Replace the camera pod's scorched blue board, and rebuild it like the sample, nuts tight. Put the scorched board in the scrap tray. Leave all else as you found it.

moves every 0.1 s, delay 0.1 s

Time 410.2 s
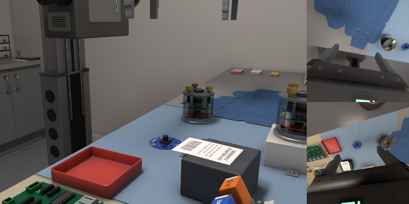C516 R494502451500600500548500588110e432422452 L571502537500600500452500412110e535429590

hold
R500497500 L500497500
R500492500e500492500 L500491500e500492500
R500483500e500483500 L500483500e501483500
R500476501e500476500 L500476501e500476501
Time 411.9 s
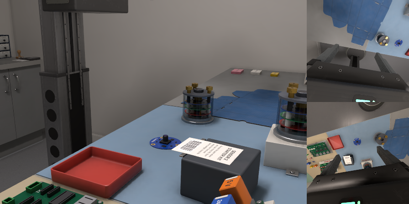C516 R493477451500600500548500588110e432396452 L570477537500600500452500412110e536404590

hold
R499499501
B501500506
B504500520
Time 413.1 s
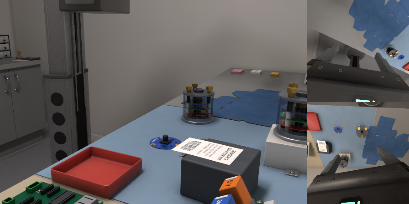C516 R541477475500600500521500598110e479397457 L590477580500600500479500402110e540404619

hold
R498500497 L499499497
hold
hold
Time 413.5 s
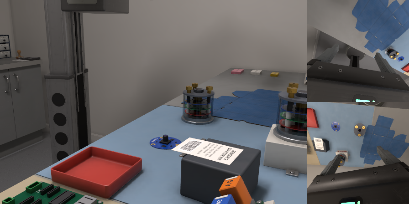C516 R544477477500600500518500598110e485397459 L590477583500600500482500402110e540404623

L500500501
hold
hold
hold
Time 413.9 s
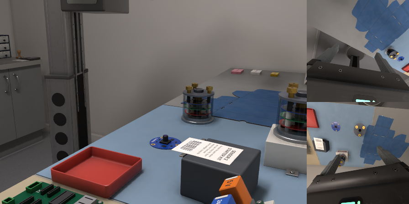C516 R543477477500600500518500598110e485397459 L590477583500600500482500402110e540404622

hold
R492502502500500500460
R485506504500500500460
R478519506500499500460
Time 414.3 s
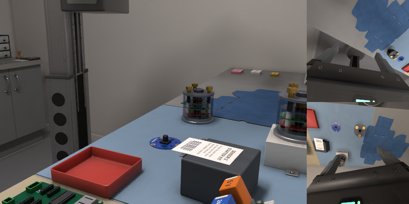C516 R542477477500600500518500598110e484397458 L590477582500600500482500402110e540404622

R475534507500499500460
R478547506500499500460e498524482
R484553504500499500460e503526485
R489555503501499500468e508533486
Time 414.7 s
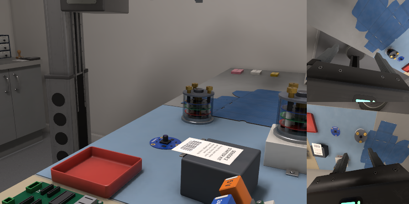C516 R533492480500600500517500599053e481403451 L589476583500600500482500402110e540404622

R492556503501499500500e511540487
R494556502500499500500e512544488
R495557501500499500500e513545491
R496556501500499500500e512542494
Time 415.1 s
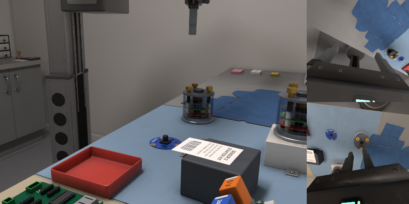C516 R530515481500600500516500599028e486419446 L590477583500600500482500402110e540404622

R497556501500499500500e510544495
R498554501500499499500e509544498
R499550500500499499500e505544497
R499539500e503533498
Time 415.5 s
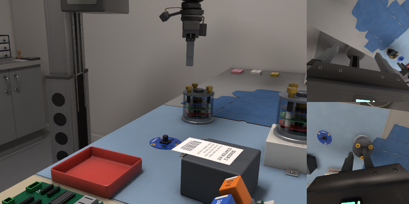C516 R528538481500600500514500599028e490437444 L590477583500600500482500402110e540404622

R499525500e501521499
R500512501
R500504501
hold
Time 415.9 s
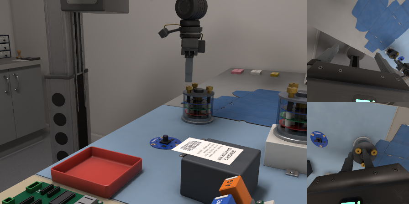C516 R528548481500600500514500599028e491447444 L590477582500600500482500402110e540404622

hold
R500506500500506500500
R500512500500512500500
R500516500500516500500
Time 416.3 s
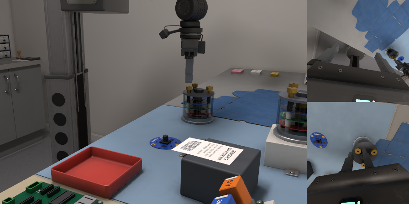C516 R528549481500600500519500598028e492447444 L590477583500600500482500402110e540404622

R501514500500515500500
R500509500500510500500
hold
hold
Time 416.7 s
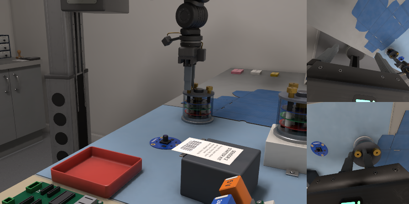C516 R529554481500600500536500593028e492452445 L590477583500600500482500402110e540404622

hold
hold
R500500500500500500481
hold
hold
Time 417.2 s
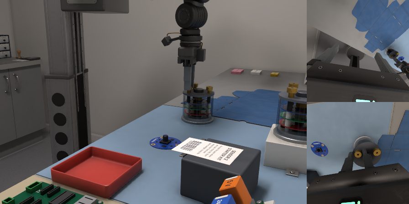C516 R529554481500600500536500593026e492452445 L590477583500600500482500402110e540404622

hold
hold
R500502500
R500504500500499500500
R500506500500496500500
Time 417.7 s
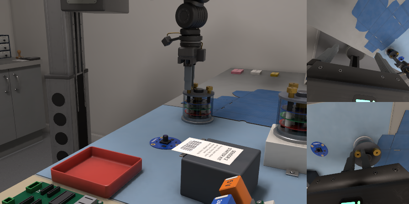C516 R529554481500600500536500593019e492452445 L590477583500600500482500402110e540404622

R500507500500490500500
R500507500500480501500
R500507500500470501500e503498502
R500507500500459500500e504496503
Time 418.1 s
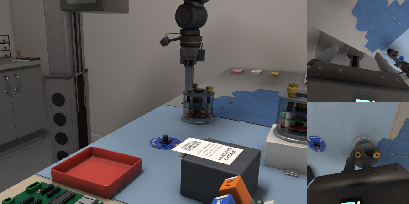C516 R529554481500600500517500598018e493452445 L589476583500600500482500402110e540404622

R500506500500450500500e503498503
R500506500500442500500e501504501
R500506500500439501500
R500505500500438501500
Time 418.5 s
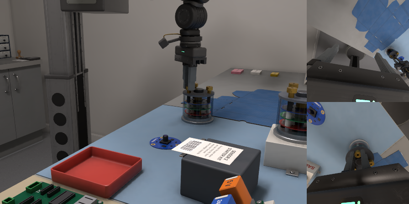C516 R529555481501600500449500586018e493450445 L589477583500600500482500402110e540404622

R500504500500438501500e501503501 Le501499500
R500503500500437500500
R500502500500437500500
R500501500500437500500e501501501
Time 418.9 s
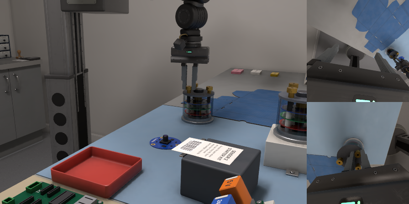C516 R529555481500600500401500516018e493450445 L590476583500600500482500402110e540404622

R500501500500438500500
R500500500500437500500
R500500501500437500500
R500500500500438500500e499503499 Le501500500
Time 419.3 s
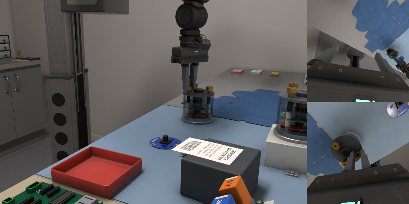C516 R529554481500600500425500434018e493450446 L590477583500600500482500402110e540404622

R500500500500438500500
R500500500500438500500
R500500500500438500500e500500500 Le501500500
R500500500500438500500
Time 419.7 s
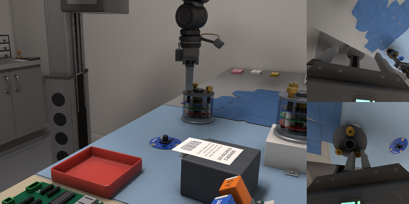C516 R529554481500600500502500400018e493450446 L590477583500600500482500402110e540404622

R500500500500439500500
R500500500500438500500e501502501
R500500500500438500500
R500500500500439500500
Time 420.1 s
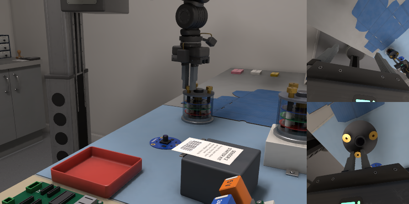C516 R529554481500600500578500437018e493450446 L590477583500600500482500402110e540404622

R500500500500438500500
R500500500500439500500
R500500500500442500500
R500500500500462500500
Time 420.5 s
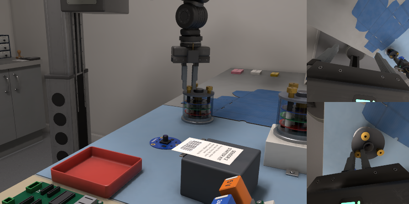C516 R529554481500600500598500519018e494448446 L590477583500600500482500402110e540405622

R500500500500485500500
hold
hold
R500499500500506500510
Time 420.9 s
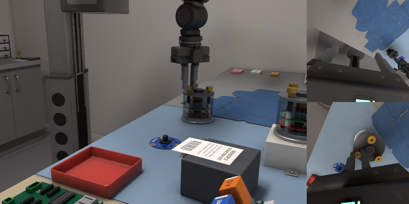C516 R529554481500600500591500541018e494448446 L590477583500600500482500402110e540405622

R500497500500515500509
R500497500500534500500
R499498500500551500500e497503497
R499500500500561500500
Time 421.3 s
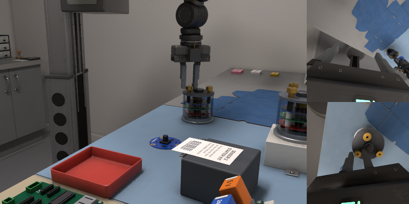C516 R529554481500600500600500509027e494448446 L590477583500600500482500402110e540405622

R500500500500563500500
R500501501500565500500
R500500500500564500500e499505499
R500500500500563500500
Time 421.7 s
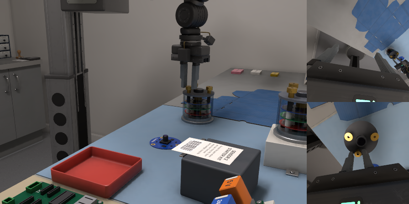C516 R529554481500600500569500428027e492451445 L590477583500600500482500402110e540404622

R500499500500563500500
R500499500500564500500
R500500501500564500500
R500500501500563500500e499506500
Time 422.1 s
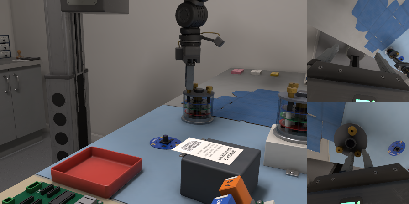C516 R529553481500600500487500401027e491454444 L590477583500600500482500402110e540405622

R500500500500563500500
R500500500500564500500
R499501500500564501500
R500500500500564501500e501504501
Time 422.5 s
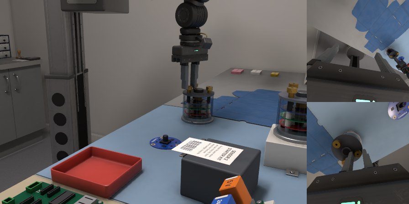C516 R529554481500600500415500448027e490456443 L590477583500600500482500402110e540404622

R500500500500564500500
R500499501500564500500
R499500500500564500500
R500500500500563500500e499504500
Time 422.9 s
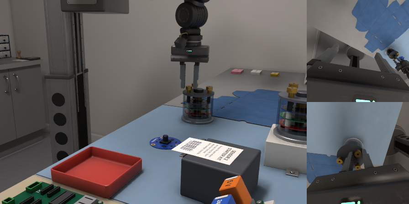C516 R529554481500600500406500535027e489459443 L590477583500600500482500402110e540405622

R500500500500563500500
R500500501500563500500
R500501500500564501500
R500501500500564501500e500505501
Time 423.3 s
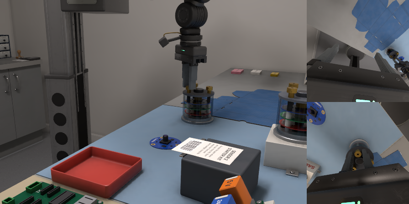C516 R529554481500600500469500595027e488461443 L590477583500600500482500402110e540404622

R500501500500560500500
R500501501500539500500
R500500501500515500500
R500499500
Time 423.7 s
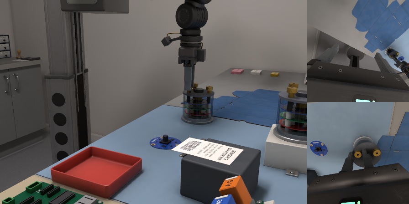C516 R529554481500600500535500594027e488463443 L590477583500600500482500402110e540404622

hold
R500500500500500500487
hold
hold
hold
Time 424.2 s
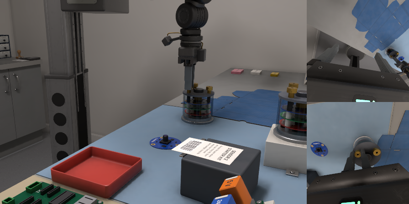C516 R529554481500600500536500593018e488463443 L590477583500600500482500402110e540404622

R500500500500498500500
R500500500500488500495
R500500500500475500500
R500500500500459500500
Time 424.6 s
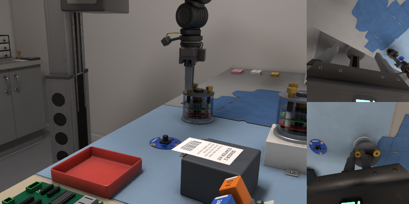C516 R529554481500600500525500597018e488463443 L590477583500600500482500402110e540404622

R500500500500446500500e502493500
R500500500500439500500
R500500500500437500500
R500500500500438500500
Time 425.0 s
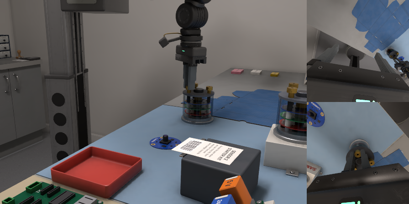C516 R529554481500600500452500588018e489461443 L590477583500600500482500402110e540404622

R500500500500438500500e502492500
R500500500500437500500
R500500500500438500500
R500500500500438500500
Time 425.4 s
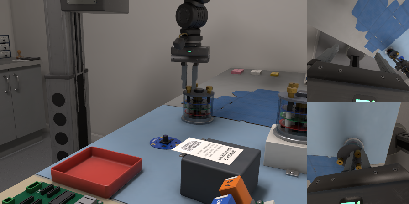C516 R529554481500600500402500518018e490459444 L590477583500600500482500402110e540404622

R500500500500438500500e503492501
R500500500500438500500
R500500500500438500500
R500500500500437500500
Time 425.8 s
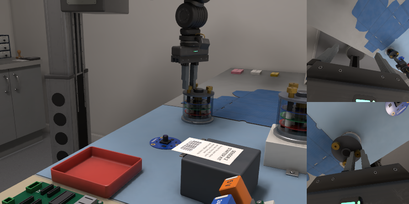C516 R529554481500600500422500437018e490456444 L590477583500600500482500402110e540405622

R500500500500437500500e502493501
R500500500500438500500
R500500500500437500500
R500500500500438500500e502492501
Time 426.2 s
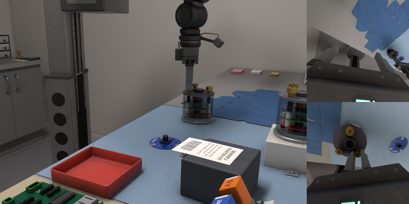C516 R529554481500600500500500400018e491454444 L590477583500600500482500402110e540404622

R500500500500438500500
R500500500500438500500
R500500500500438500500
R500500500500437500500e505492503
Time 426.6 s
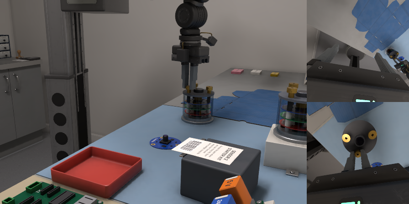C516 R529554481500600500577500436018e492451445 L590477583500600500482500402110e540404622

R500500501500437500500
R500500501500438500500e501500501 Le500500500
R500500501500441500500
R500500500500462500500
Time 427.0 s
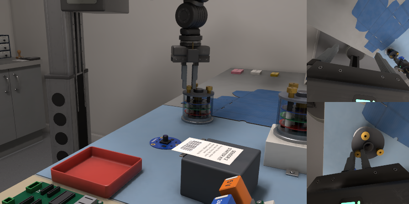C516 R529554481500600500598500519018e493449446 L590477583500600500482500402110e540404622

R500500500500485500500
hold
hold
R500499500500506500510
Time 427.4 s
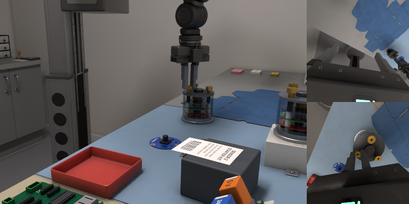C516 R529554481500600500591500541018e493449446 L590477583500600500482500402110e540404622

R500499500500515500508
R500499500500534500500
R500499500500551500500
R500500500500561500500
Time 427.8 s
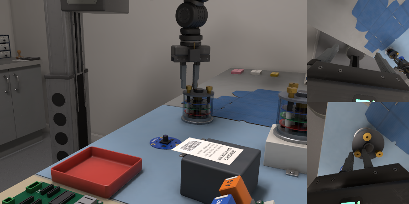C516 R529554481500600500600500509026e493450445 L590477583500600500482500402110e540404622

R500500500500564500500
R499500500500564500500e497505498
R499500500500563500500
R500499500500564500500
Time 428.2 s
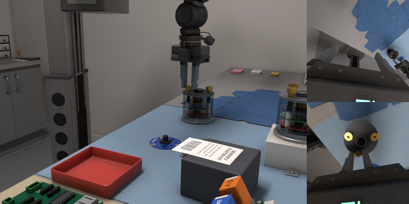C516 R529554481500600500570500429026e491453444 L590477582500600500482500402110e540404622

R500499500500564500500
R500500500500563500500e499506500
R500500500500563500500
R500500501500564500500
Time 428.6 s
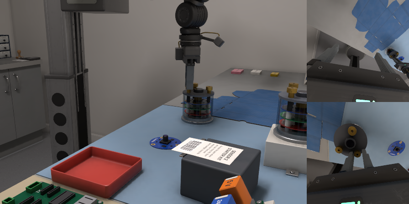C516 R529554481500600500488500401026e490456444 L590477583500600500482500402110e540404622

R499500501500564500500
R500500500500564500500e498504499
R500500500500564500500
R500500500500563500500
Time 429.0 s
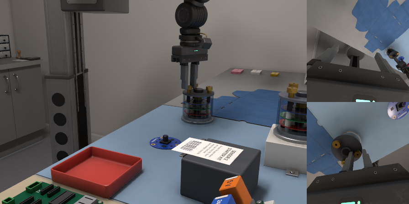C516 R529554481500600500414500448026e489458443 L590477583500600500482500402110e540404622

R500500500500564500500
R500500500500564500500e499505500
R500500501500564500500
R499500501500564500500e500500500
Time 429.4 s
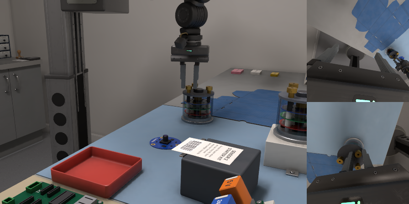C516 R529554481500600500406500535026e488461443 L590477583500600500482500402110e540404622

R499500500500563500500e502496501
R500500500500564500500
R500501501501564500500
R500501500501563500500e499505500
